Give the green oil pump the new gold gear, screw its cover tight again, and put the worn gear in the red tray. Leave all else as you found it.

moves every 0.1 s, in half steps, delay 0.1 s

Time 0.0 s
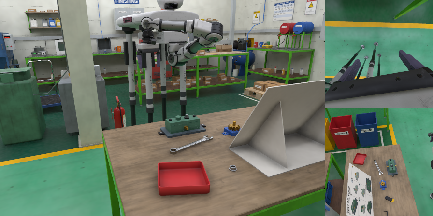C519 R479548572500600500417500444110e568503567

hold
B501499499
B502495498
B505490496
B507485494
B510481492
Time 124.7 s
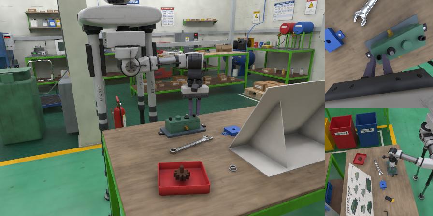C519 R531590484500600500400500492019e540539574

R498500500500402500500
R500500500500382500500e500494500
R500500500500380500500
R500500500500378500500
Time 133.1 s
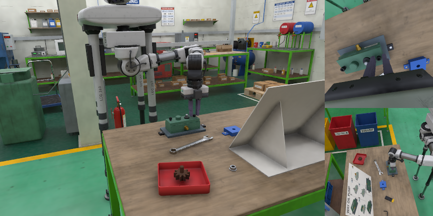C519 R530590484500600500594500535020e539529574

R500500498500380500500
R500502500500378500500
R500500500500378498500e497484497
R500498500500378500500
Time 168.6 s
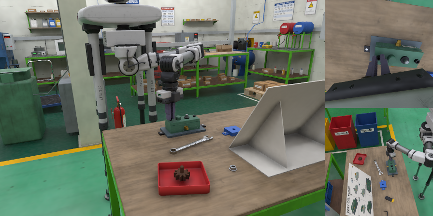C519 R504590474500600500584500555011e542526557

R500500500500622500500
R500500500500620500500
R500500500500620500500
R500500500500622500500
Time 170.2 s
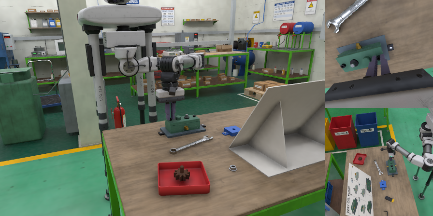C519 R504590474500600500402500481011e543539556

R500500500500576500509
R500500500500534500500
hold
hold
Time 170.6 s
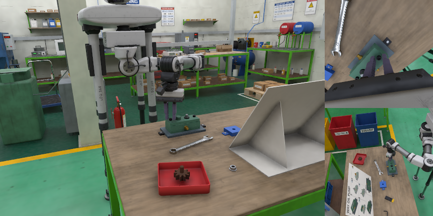C519 R504590474500600500404500527020e543540556

R500500500500500500500
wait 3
R500500502500452500500
R500500502500402500500e500496500
R500500500500380500500
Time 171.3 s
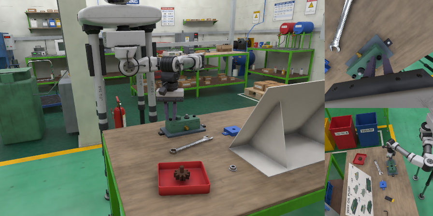C519 R504590474500600500400500504020e543540556

R500500500500378500500
R500500500500378500500
R500500500500380500500
R500500500500380500500
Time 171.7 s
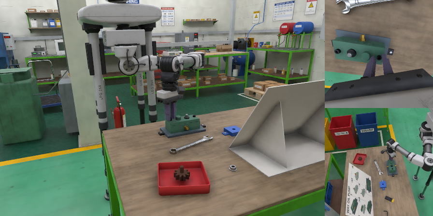C519 R504590474500600500433500426020e543538556

R500500500500378500500
R500500500500378500500e500496502
R500500500498378500500
R500500500498378500500
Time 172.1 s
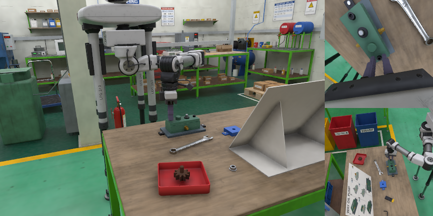C519 R504590474500600500515500401020e543535556

R500500500500380500500
R500500500500380500500
R500500500500378500500
R500498500500378500500
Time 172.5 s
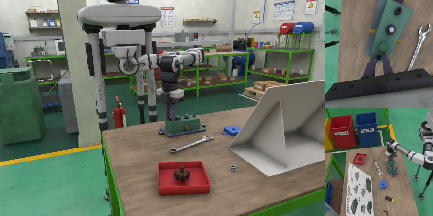C519 R504590474500600500586500448020e542533556

R500498500500380500500
R500500500498380500500e499492504
R500500500498378500500
R500500500500378500500
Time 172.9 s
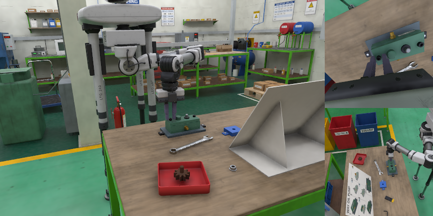C519 R504590474500600500594500533020e542529557

R500500500500378500500
R500500500500380500500
R500500500500380500500
R500500500500378500500
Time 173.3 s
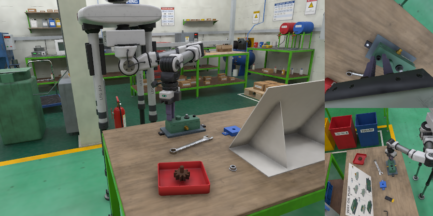C519 R504590474500600500535500594020e541525557

R500500500500378500500e496482499
R500500500500378500500
R502500500500386500481
R500500500500424500500
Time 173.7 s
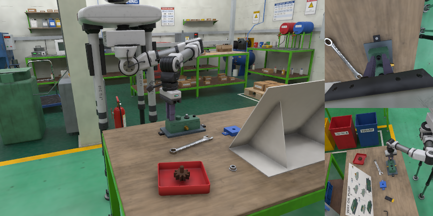C519 R504590474500600500449500586020e541521557

R500500500500466500500
hold
R500500500500498500500
hold
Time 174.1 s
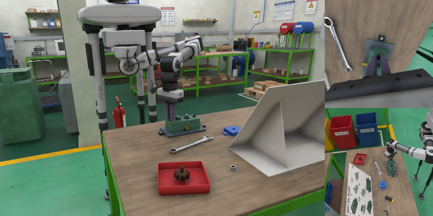C519 R504590474500600500430500571012e540518556

hold
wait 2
R500500500500550500500
R500500500500598500500e506526500
R500500500500620500500
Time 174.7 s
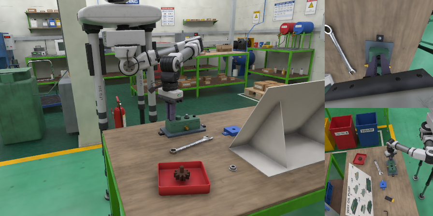C519 R504590474500600500448500586012e540519557

R500500500500620500500
R500500500500620500500
R500500502500622500500
R500500502500622500500e502522501
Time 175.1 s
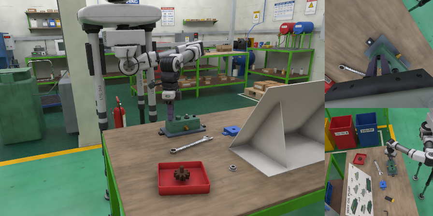C519 R504590474500600500532500595012e541524557

R500500502500620500500
R500500502500620500500
R500500502502622500500
R500500502502622500500
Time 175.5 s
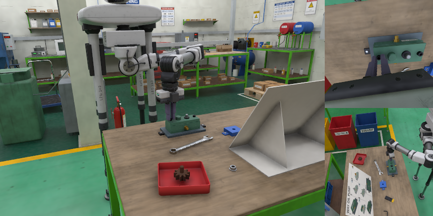C519 R504590474500600500594500535012e542528557

R500500502500622500500e501520498
R500500502500620500500
R501500504500620500500
R501500504500622498500
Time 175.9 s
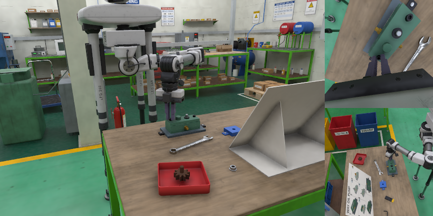C519 R503590474499600500587500450012e542532556

R502500501501622498500
R502500501501620498500e501514496
R502500501502620500500
R502500501502622500500
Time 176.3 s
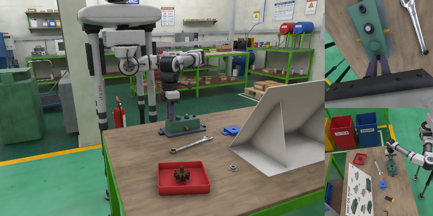C519 R503590474500600500517500401012e543535556

R502500501500622500500
R502500501500620500500
R502500501501620498500
R502500501500622498500e500512498
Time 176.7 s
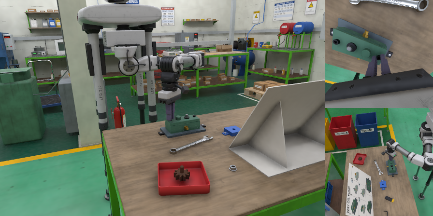C519 R503590474499600500435499424012e543537556

R502500500500622500500
R502500500502620500500
R502500500500614500510
R502500500500576498507
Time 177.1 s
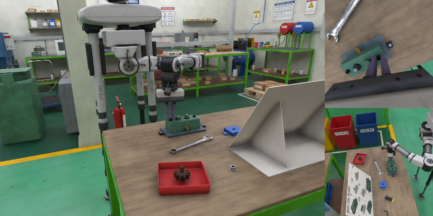C519 R504591474499600500400499502012e543539556

R502500500500534498500
hold
R500500500500502500500
hold
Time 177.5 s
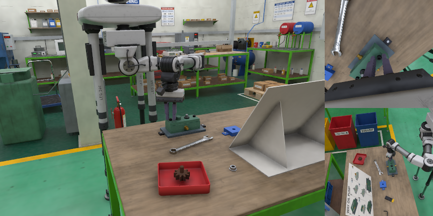C519 R504591474500600500404500527019e543540556

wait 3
R500500500500452500500e502502500
R500500500500402500500
R500500500500380500500
R500500500500380500500
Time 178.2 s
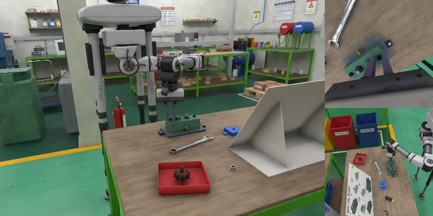C519 R504591474500600500400500493019e543540556

R500500500500378500500
R500500500500378500500e500494500
R500500500500378500500
R500500500498380500500
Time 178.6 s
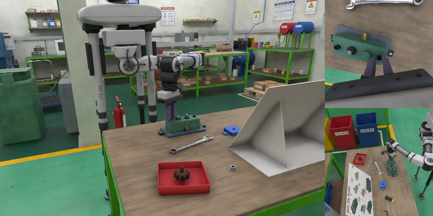C519 R504591474500600500442500419019e543537556

R500500500498380500500
R498500500500378500500
R500500500500378500500
R500500500500378500500e501494504
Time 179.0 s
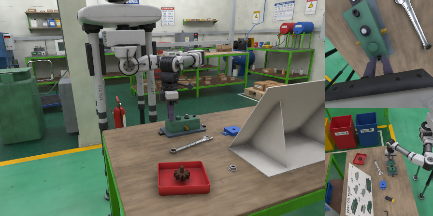C519 R504591474500600500526500403019e543535556

R500500500498378500500
R500500500498380500500
R500500500500380500500
R500500500500378500500
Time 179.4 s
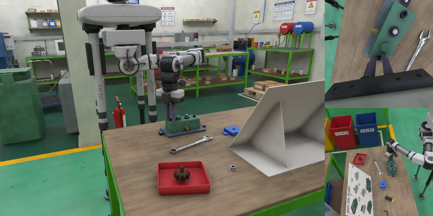C519 R504591474500600500591500458019e542533557

R500500500500378500500
R500500500500380500500
R500500500500380500500e498486499
R500500500498378500500
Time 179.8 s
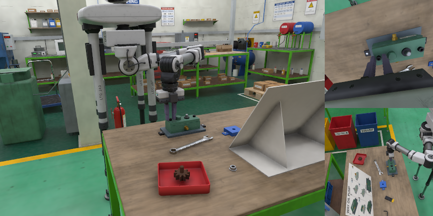C519 R504591474500600500590500543019e542528556

R500500500498378500500
R500498500500378500500
R500500500500380500500e498484499
R500500500500380500500
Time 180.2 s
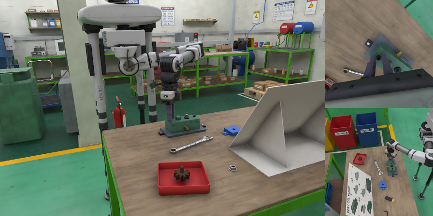C519 R504591474500600500523500597019e541525557

R500500500500378500500
R500500500500386500481
R500500500500424500500
R500500500500466500500
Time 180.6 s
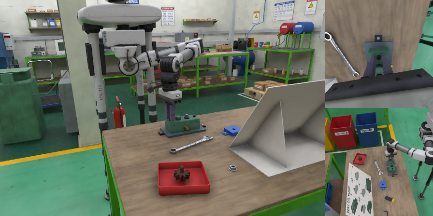C519 R504591474500600500441500581019e541520556

R500500500500490500500
hold
hold
hold
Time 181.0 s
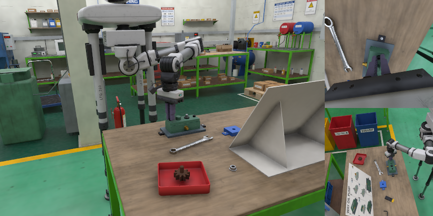C519 R504591474500600500429500571011e540519556

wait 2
R500500500500548500500
R500500500500598500500e504524501
R500500500500620500500
R500500500500620500500
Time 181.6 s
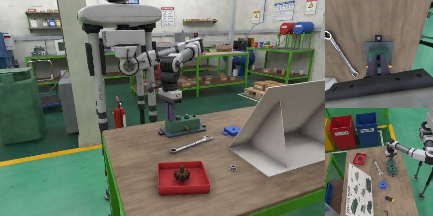C519 R504591474500600500457500590011e541521557

R500500500500622500500
R500500500502622500500
R500500502502622500500e503522497
R500500502500620500500
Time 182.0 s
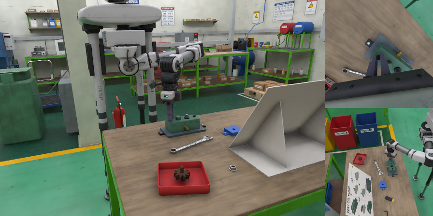C519 R504591474500600500543500590011e541526557

R500500502500620500500
R500500502500622500500
R500500502502622500500
R500500502502622500500e504522499
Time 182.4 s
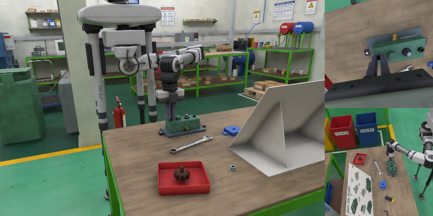C519 R504591474500600500597500525011e542530557

R500500502502620500500
R500500502500620500500
R500500502500622500500
R500500502502622500500
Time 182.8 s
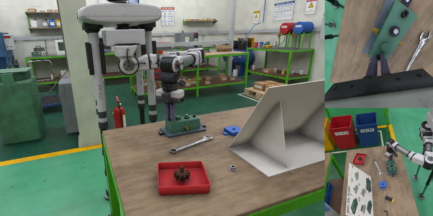C519 R503591474500600500581500441011e543533556

R500500502502622500500
R502500501502622500500e502516500
R502500501500620500500
R502500501500620498500
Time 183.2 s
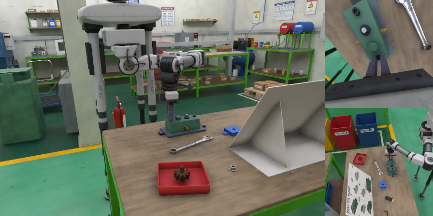C519 R503591474499600500505500400011e543536556

R502500501500622498500
R502500501501622498500e501514498
R502500500502620500500
R502500500502620500500
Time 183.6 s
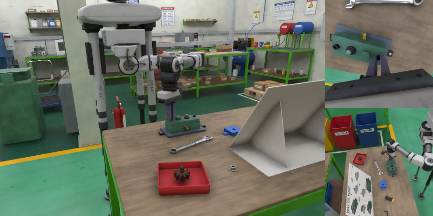C519 R503591474500600500426500433011e543539556

R502500500500622500500
R502500500500614498510
R500500500500576498509
R500500500500534500500
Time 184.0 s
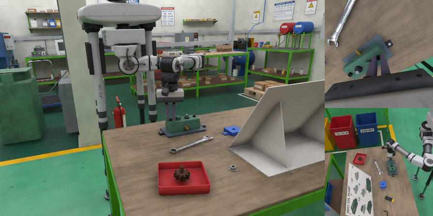C519 R504591474500600500401500512011e543540556

R500500500500510500500
hold
hold
hold
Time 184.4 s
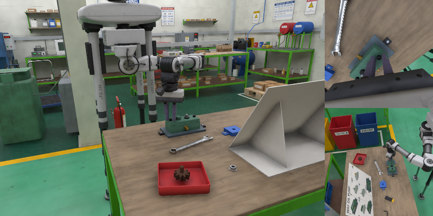C519 R504591474500600500404500527020e543540556

hold
R500500500500452500500
R500500500500404500500
R500500500500384500500
R500500500500382500500
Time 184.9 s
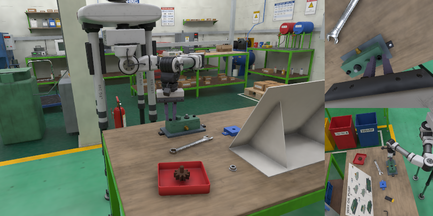C519 R504591474500600500401500484020e543539556

R500500500500382500500e502500501
R500500500498382500500
R500500500498382500500
R500500500500382500500
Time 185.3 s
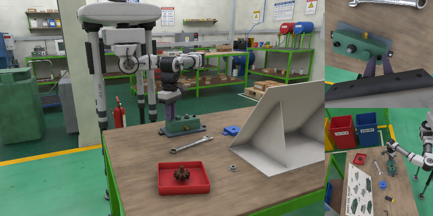C519 R504591474500600500448500415020e543538556

R500500500500382500500
R500500500500382500500
R500500500498380500500
R500500500498380500500
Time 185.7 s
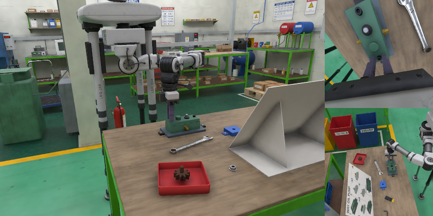C519 R504591474500600500531500405020e543536556

R500500500500382500500
R500500500500382500500
R500500500500382500500
R500500500498382500500e499494502
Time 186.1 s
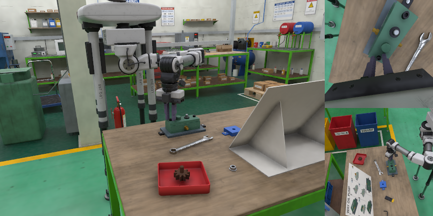C519 R504591474500600500592500462020e543533556

R500500500498382500500
R500500500500382500500
R500498500500382500500
R500500500500382500500
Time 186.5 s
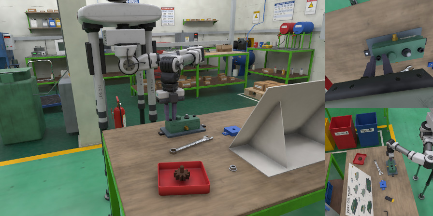C519 R504591474500600500589500545020e542531556

R500500500500382500500e500494500
R500500500500388500481
R500500500500424500500
R500500500500466500500
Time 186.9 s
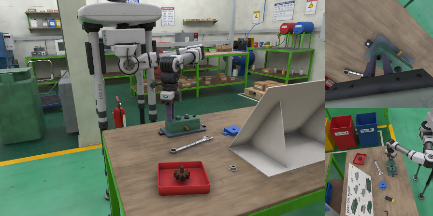C519 R504591474500600500529500596020e542528556

hold
R500500500500498500500
hold
hold
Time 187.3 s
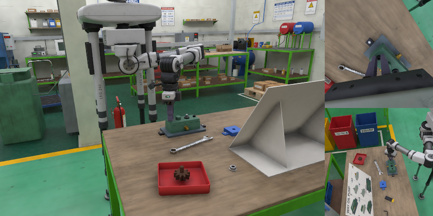C519 R504591474500600500521500598012e542528556

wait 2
R500500500500548500500
R500500500500596500500
R500500502500616500500
R500500502500616500500
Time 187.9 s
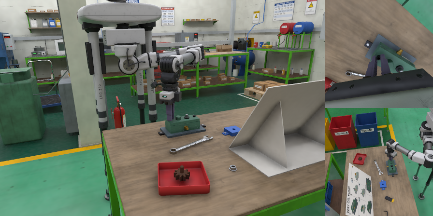C519 R504591474500600500552500585012e542529556

R500500502500618500500e500516500
R500500502500618500500
R500500502500618500500
R500500502500616500500
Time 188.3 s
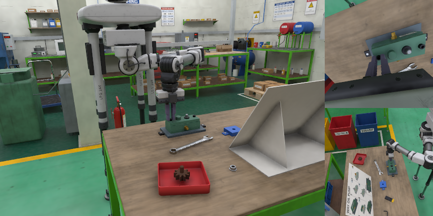C519 R504591474500600500599500517012e542532556

R500500502502616500500
R500500502501618498500
R500500502500618500500e500514500
R500500502500618500500
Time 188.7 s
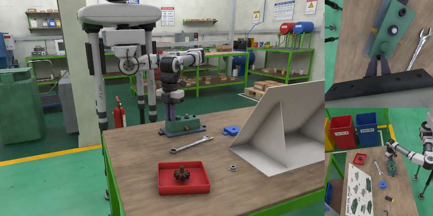C519 R503591474500600500578500437012e543533556

R500500502500618500500
R502500501502618500500
R502500501501616498500
R502500501500618498500
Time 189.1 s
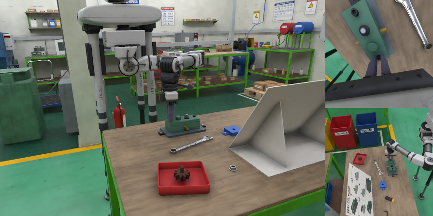C519 R503591474499600500503500400012e543536556

R498500500500618500500
R499500502502618500500
R499500502502618500500
R500500502502620500500
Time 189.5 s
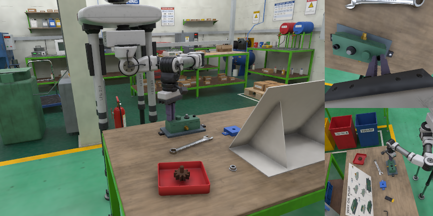C519 R504591474500600499427500431011e543538556

R500500502502620500500
R500500500500614500507
R500500500500576500500
R500500500500536500500
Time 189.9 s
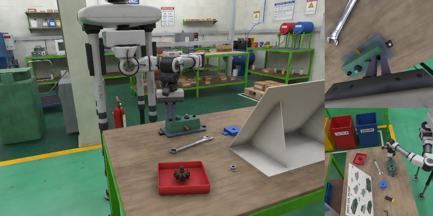C519 R504591474500600500400500508012e543539556

hold
hold
hold
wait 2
R500486500
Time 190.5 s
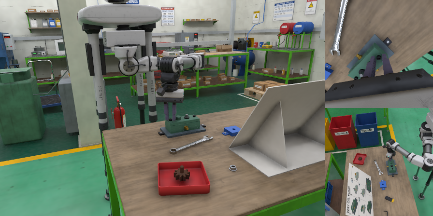C519 R504591474500600500403500524020e543539556

R500470500
R495452505
R491438513500500500540
R484424525500500500540
